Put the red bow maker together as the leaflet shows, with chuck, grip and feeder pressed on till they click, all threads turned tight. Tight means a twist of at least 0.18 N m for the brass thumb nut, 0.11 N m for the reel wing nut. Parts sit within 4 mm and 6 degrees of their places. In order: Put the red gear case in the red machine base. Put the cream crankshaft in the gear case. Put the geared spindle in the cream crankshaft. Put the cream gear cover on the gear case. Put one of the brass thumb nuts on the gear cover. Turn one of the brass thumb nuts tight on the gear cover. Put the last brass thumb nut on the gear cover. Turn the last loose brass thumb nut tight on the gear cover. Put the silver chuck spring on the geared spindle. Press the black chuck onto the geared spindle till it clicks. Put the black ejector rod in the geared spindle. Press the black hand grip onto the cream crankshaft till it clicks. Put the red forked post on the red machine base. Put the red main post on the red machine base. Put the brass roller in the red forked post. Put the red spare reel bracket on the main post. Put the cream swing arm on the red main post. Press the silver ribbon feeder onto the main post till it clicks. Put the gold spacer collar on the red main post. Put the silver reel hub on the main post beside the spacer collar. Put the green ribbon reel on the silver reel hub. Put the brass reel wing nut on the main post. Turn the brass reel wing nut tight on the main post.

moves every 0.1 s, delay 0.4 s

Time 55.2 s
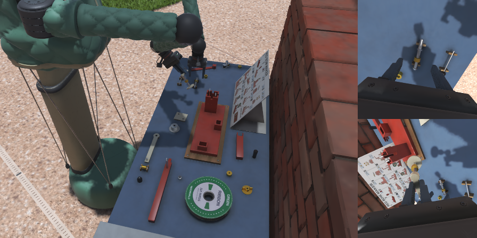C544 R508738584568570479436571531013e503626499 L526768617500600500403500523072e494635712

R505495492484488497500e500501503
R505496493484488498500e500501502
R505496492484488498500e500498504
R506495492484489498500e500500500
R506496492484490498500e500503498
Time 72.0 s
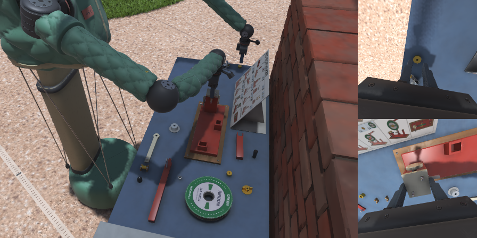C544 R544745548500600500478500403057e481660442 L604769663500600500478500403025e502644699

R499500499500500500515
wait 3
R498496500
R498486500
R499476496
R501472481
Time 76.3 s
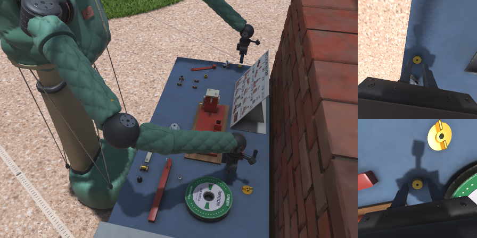C544 R557780444500600500478500402047e449666406 L604769663500600500478500403025e502645699

R499498500500500500460
R499498500500500500460
R498498500500500500460
R498499499500500500476
R499499499
hold
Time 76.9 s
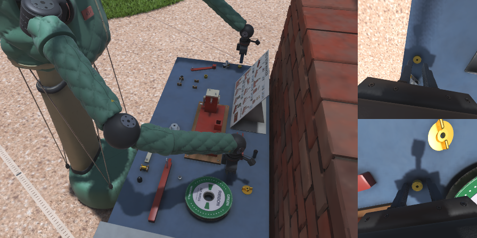C544 R557781443500600500478500402035e449667407 L604769663500600500478500403025e502645699

R499493500e509499507
R499482499500499500500
R496470503500494500500
R491463511500488500500
R488461522500484500500
R486465533500483500500
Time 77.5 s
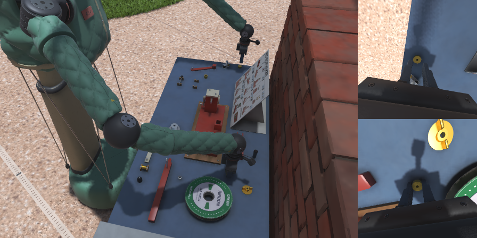C544 R557781444500600500478500402023e450666407 L604769663500600500478500403025e502645699

R486468541500483500500e510488503
R486471546500484500500e512490506
R487473546501486501500e514493509
R486476547501486501500e517494512
R486477547500486500500e517496513
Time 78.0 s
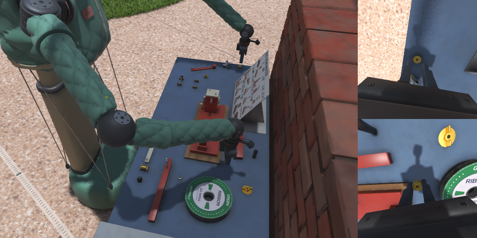C544 R553763452501600500499500400023e447657401 L604769663500600500478500403025e502645699

R486478548500486500500e518498515
R486479549500487500500e521499518
R487480550500487500500e523499520
R488482551501487500500e524501523
R489483552501487501500e525501525
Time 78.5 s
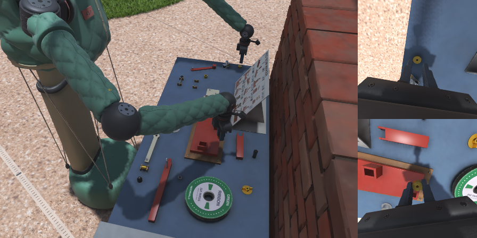C544 R546749479501600500529499404023e453651403 L604769663500600500478500403025e502645699

R491484550500488500500e526500527
R491486552500488500500e528502531
R493487553500489500500e529501534
R495488552500490500500
R497489554501490500500
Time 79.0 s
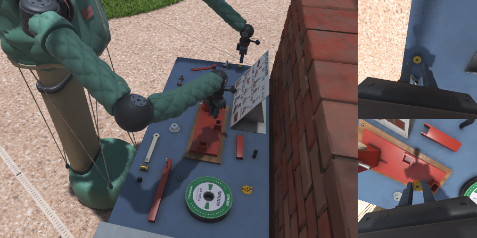C544 R540740507500600500551500414023e464649413 L604769663500600500478500403025e502645699

R500491553501491500500
R502492551500492500500
R504494547500493500500
R504500536500494500500
R502508518
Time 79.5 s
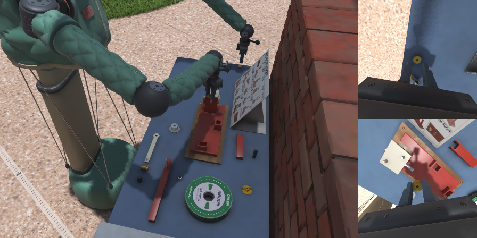C544 R538735532500600500565500424023e475649426 L604769663500600500478500403025e502644699

R499509504501499499500
R498505498
hold
hold
hold
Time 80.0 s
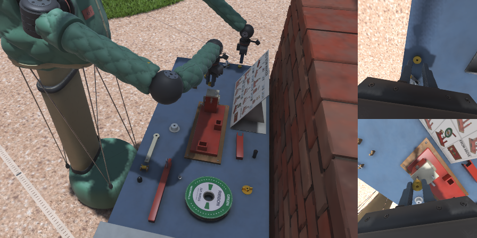C544 R540735553500600500573500432023e484651442 L604769663500600500478500403025e502644699

R500504501499500500500
R500509501499500501500
R500509500
R499507499
R498506499e503504508
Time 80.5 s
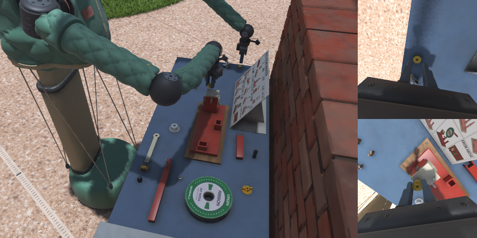C544 R540736553501600500573500432023e484652443 L604769663500600500478500403025e502644699

R499509499
hold
R499502499
hold
hold
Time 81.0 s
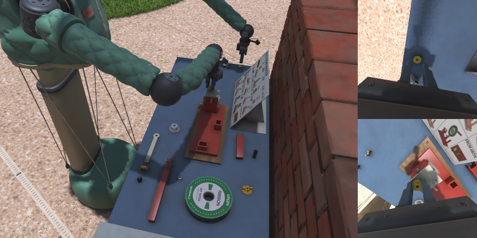C544 R540741553499600500573500432023e484654444 L604769663500600500478500403025e502644699

R499502499500523500507
R499501500500545500500
R499501500500555499500
R499501500500555499500e496519506
R499501500500556500500
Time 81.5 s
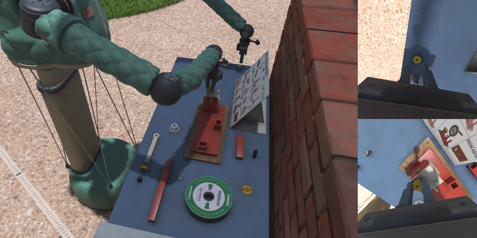C544 R540742553500600500571500430023e484654444 L604769663500600500478500403025e502645699

R499501500500557500500
R499501500500556500500
R499501500500556500500e495520508
R499501500500557499500
R500501500500555499500
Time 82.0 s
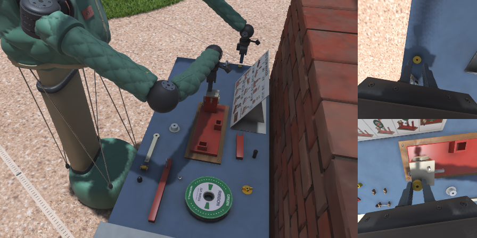C544 R540742553500600500481500402023e481662444 L604769663500600500478500403025e502644699

R500501500500555500500
R500501500500556500500e493523509
R500501500500556499500
R500501500500556499500
R500501500500557499500
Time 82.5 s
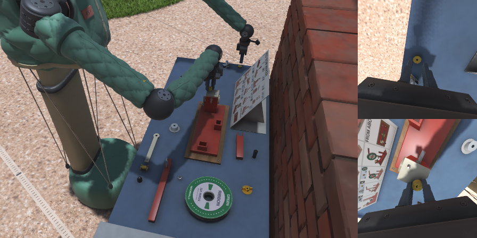C544 R540742553500600499407499464023e477672444 L604769663500600500478500403025e502644699

R500501500501556499500e491524512
R500501500501557499500
R500501500500556499500
R500501500500555499500e490524515
R500501500500556499500
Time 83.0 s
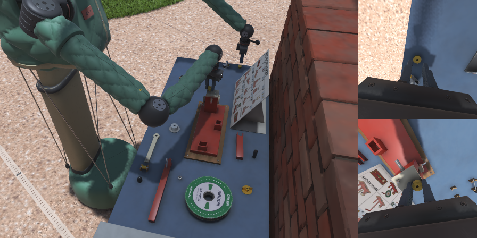C544 R540742553499600499420500560023e472683447 L604769663500600500478500403025e502645699

R500501500501557499500
R500501500501557499500e488527519
R500501499500557499500
R500501499500556499500
R500501500501557499500e485527524
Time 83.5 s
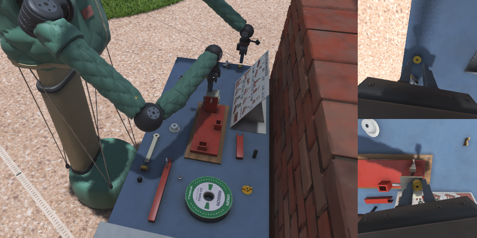C544 R540742553499600499508501600023e466695452 L604769663500600500478500403025e502644699

R500501500501557499500
R500501500501556499500
R499501500500556499500e485525530
R499501500500556499500
R499501500501552499500
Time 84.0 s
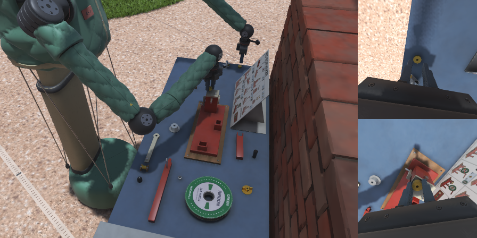C544 R540742553499600499593501536023e456712462 L604769663500600500478500403025e502645699

R499501500501533499500e492512522
R499501499501514500500
hold
hold
R500501500500478500510
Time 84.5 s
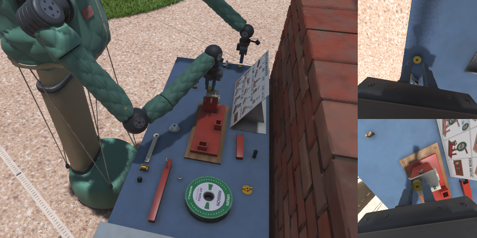C544 R540742553500600499588500453023e448723474 L604769663500600500478500403025e502645699

R500501500500455500509
R500501499501444500500e523473473
R500500499501443500500
R499497498500443500500
R498497499500444500500e521471481
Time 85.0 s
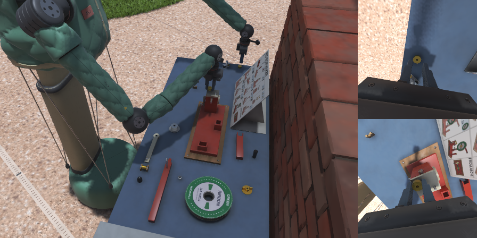C544 R540742553500600499595500468025e448722474 L604769663500600500478500403025e502645698

R498497498501443500500
R498498499501443501500
R499498499500445501500e520472489
R500498500500443500500
R499498499501444500500
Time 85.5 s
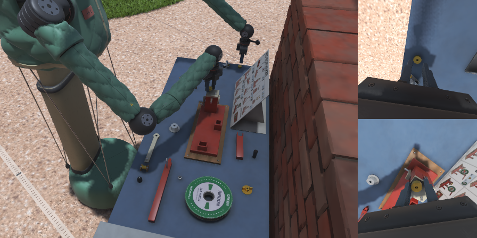C544 R540743553500600499575500566032e458709460 L604769663500600500478500403025e502644699

R498499499501445501500
R498498499500443501500e517473495
R499498499500443500500
R499498499500445500500
R499498500500444500500
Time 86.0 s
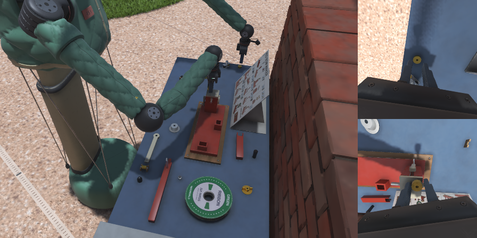C544 R540743553500600500484500599032e466695451 L604769663500600500478500403025e502644699

R499498500501444500500
R499498500501443501500e514477501
R498498499500444501500
R499498499500444500500
R498499499500444500500
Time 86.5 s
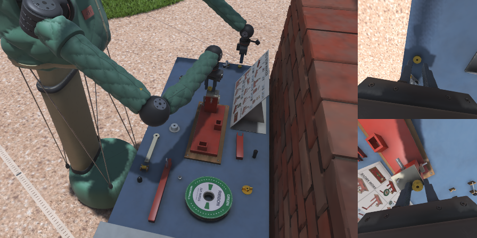C544 R540743553500600499407500537032e472682446 L604769663500600500478500403025e502644699

R499498499500443500500
R499498500501444500500e511481505
R498498500501444500500
R499498499500443500500
R498499499500444500500
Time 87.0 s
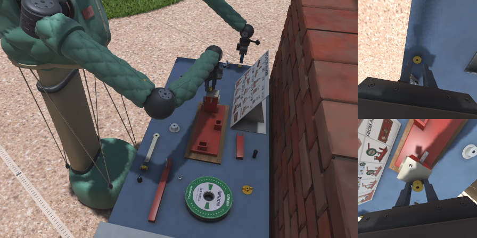C544 R540743553500600499421499439032e478671444 L604769663500600500478500403025e502644699

R499498500500445500500
R499498499500443500500e509485507
R499498499500443500500
R499498499500448500500
R498499500501467501500
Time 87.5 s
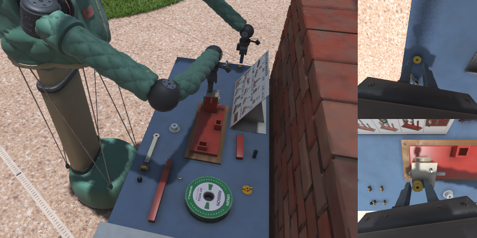C544 R540743553500600499521499402032e482659444 L604769663500600500478500403025e502644699

hold
R499499499500498500500
R499498499
R499498499500504500487
R499498499500523500500
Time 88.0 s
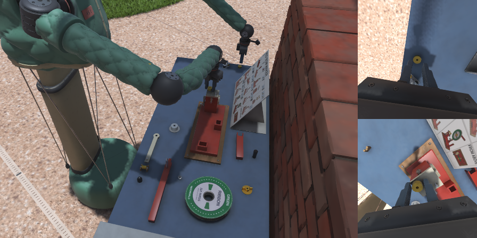C544 R540743553499600500580500440032e484653444 L604769663500600500478500403025e502644699

R498499499500544500500e498514505
R499499499500555499500
R499499499500556499500
R499499499500557500500e497518507
R499499500500557500500
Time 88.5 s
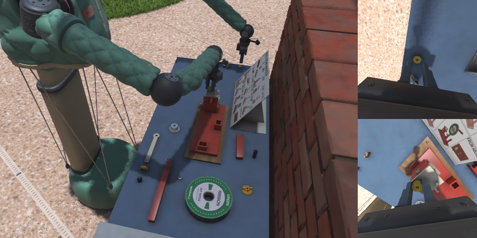C544 R540743553499600500557500418024e483656444 L604769663500600500478500403025e502644699

R499499500500556500500
R499499500500556500500
R499499500499555500500
R499499500499557500500
R499499500500557500500e495520509
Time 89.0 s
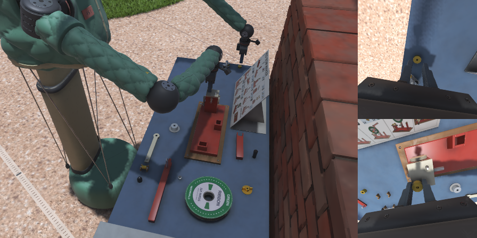C544 R540743553500600500468500405024e481662444 L604769663500600500478500403025e502644699

R499499501500557499500
R499499501500557499500
R500499501501556499500
R500499501501557499500e492523511
R500499501500557499500
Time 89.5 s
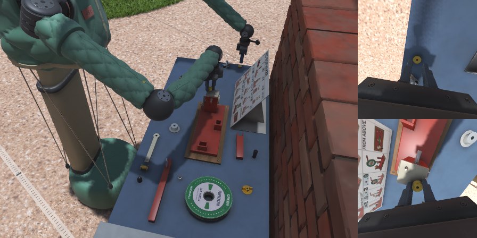C544 R540743553499600499402499478024e477673444 L604769663500600500478500403025e502644699

R500499501500557499500
R500499501501555499500
R500499500501556499500e491524514
R500499500500557499500
R501499500500556499500
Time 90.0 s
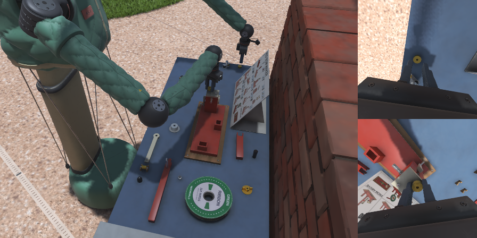C544 R540743553500600499431500572024e471684447 L604769663500600500478500403025e502644699

R501499500500556499500
R501499500500556499500e489525520
R500499500501557499500
R500499500500558499500
R500499499500557499500e487525526
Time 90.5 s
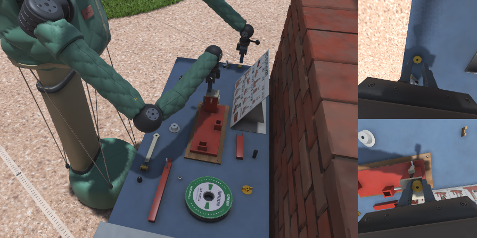C544 R540743553499600499526501597024e465697452 L604769663500600500478500403025e502644699

R500499499500556499500
R500499499500557499500
R500499499500556499500e486523531
R500499500500552499500
R500499499500534499500
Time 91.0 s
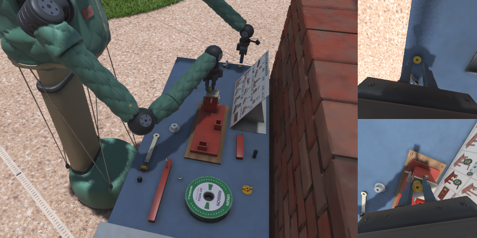C544 R540743553499600499599501517024e454714464 L604769663500600500478500403025e502644699

hold
hold
R499499499500500499500
hold
hold
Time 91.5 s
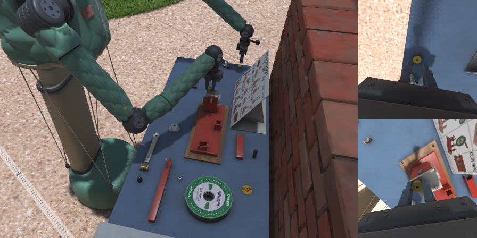C544 R540743553499600499586500449024e448723475 L604769663500600500478500403025e502644699

R499499499500477500510e513486489
R500499499500454500507
R500499499500443500500
R499498499500442500500e523471476
R498498500501444500500
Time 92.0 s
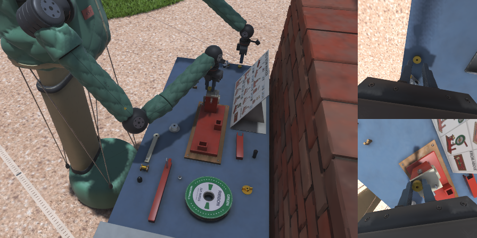C544 R540743553500600500587500451024e447723475 L604769663500600500478500403025e502645699

R498498500501444500500
R498498500501444500500e521471484
R499497499500444500500
R499498499500445501500
R499498499500443501500
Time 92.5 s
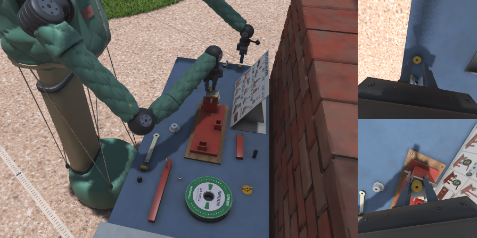C544 R540743553500600499588500548031e456711461 L604769663500600500478500403025e502644699

R500498499501444500500e517474492
R499498500501444500500
R498498499500444500500
R498498499500444501500
R499498499500444501500e516475499
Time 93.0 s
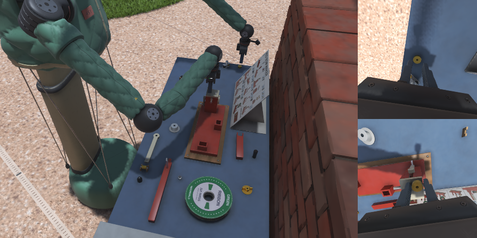C544 R540743553500600500493500600031e466694450 L604769663500600500478500403025e502644699

R499498500500445500500
R499498499500444500500
R499498500501443500500
R499498500501443500500
R499498499500443500500e513479504
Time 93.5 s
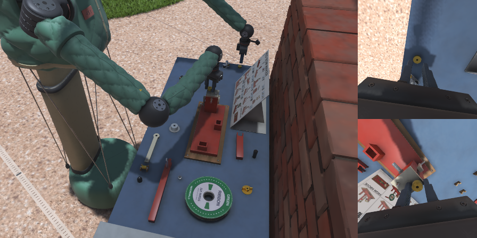C544 R540743553500600499411500546031e473681446 L604769663500600500478500403025e502644699

R498499499500444500500
R499498499500443500500
R498498499500444500500
R499498500500444500500
R499498500500444501500e511482507
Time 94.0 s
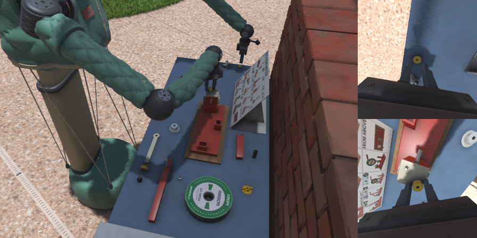C544 R540743553500600499410500456031e477672444 L604769663500600500478500403025e502644699

R499498500500443501500
R499498499500444500500
R498499499501444500500
R498498499501443500500e508487507
R499497499500447500500
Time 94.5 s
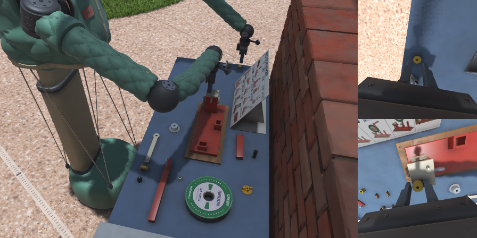C544 R541743553500600499491499400031e481662444 L604769663500600500478500403025e502644699

R499498499500466500500
R499499499500488500500
R499499499
R499499500500500500500
hold
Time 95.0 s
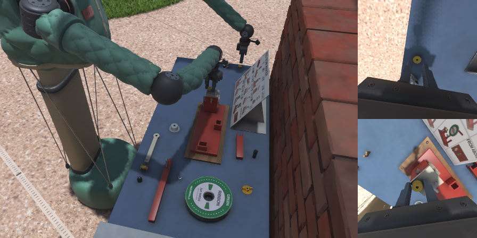C544 R540743553500600499579500438031e485653445 L604769663500600500478500403025e502644699

R498498499500504500488
R498498499500523500500
R499499499500544500500
R499499499500554499500e497516505
R499499499500556499500
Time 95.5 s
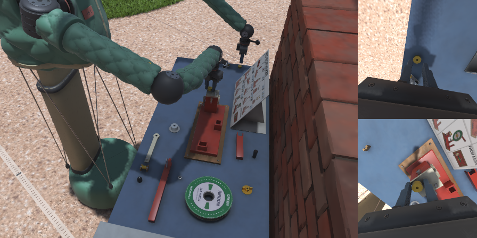C544 R541743553500600499580500440031e485653445 L604769663500600500478500403025e502644699

R499499499500557500500
R499499500500556500500
R499499500500556500500e496519506
R499499500500557499500
R499499500500556499500
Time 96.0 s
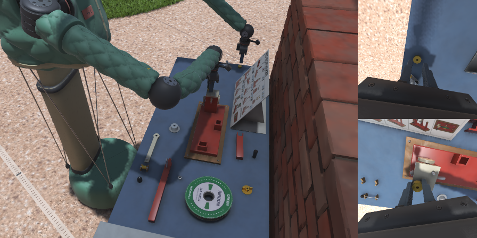C544 R540743553500600500499500400023e482660444 L604769663500600500478500403025e502644699

R499499500500557500500
R499499500500556500500
R499499500500557500500e494520509
R499499501500556499500
R500499501500556499500
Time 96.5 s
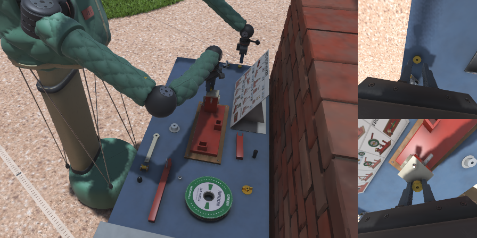C544 R540743553500600500420500440023e479668444 L604769663500600500478500403025e502644699

R500499501500556499500
R500499501500556499500e492523512
R500499501501557499500
R500499501501556499500
R500499500500556499500e491524514
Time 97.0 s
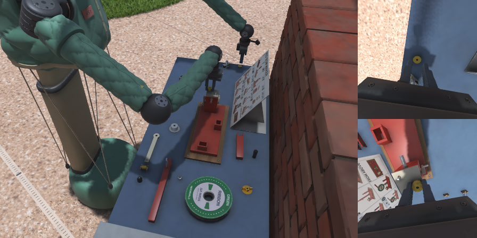C544 R540743553500600499408500538023e474678445 L604769663500600500478500403025e502644699

R500499500500556499500
R501499500500556499500
R501499500500556499500e489525518
R501499500500557499500
R501499500500557499500
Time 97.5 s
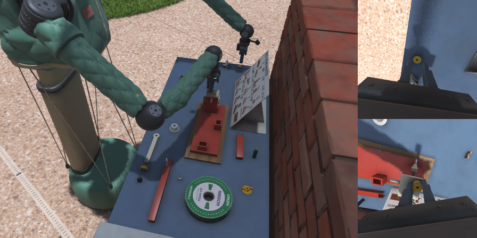C544 R540743553499600499496501600023e467693450 L604769663500600500478500403025e502644699

R500499500500556499500e488525522
R500499499500557499500
R500499499500556499500
R500499499500557499500e485525529
R500499499500557499500
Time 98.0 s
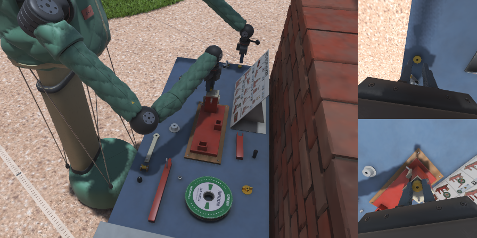C544 R540743553499600499584501555023e459707459 L604769663500600500478500403025e502645699

R500499499500552499500
R500499499500534499500e493513522
hold
R499499499500502499500
hold
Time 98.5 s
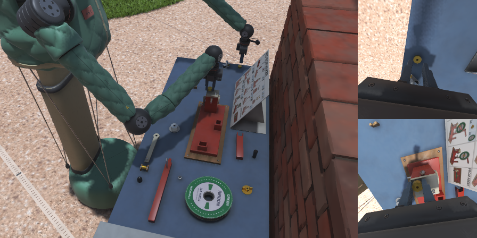C544 R540743553499600500591501459023e449721472 L604769663500600500478500403025e502644699

hold
R499499499500477500510
R499499499500454500509e520477479
R500499499500443500500
R500499499500443500500
R499498500501442500500e522470480
